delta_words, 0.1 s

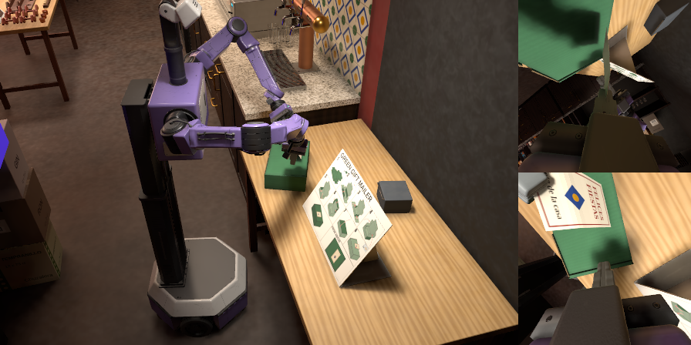R 110 1130 1489, -3 97 26, 96 10 -25, 0. L 95 1080 1617, 26 43 -86, 73 -67 -11, 0. Base. Camera 1279, -2 62 78, 100 3 0

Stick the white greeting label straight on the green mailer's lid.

R right 15 up 7 away 12 ccw 6 tipleft 1 L right 0 tipaway 0 close 1 B500500500
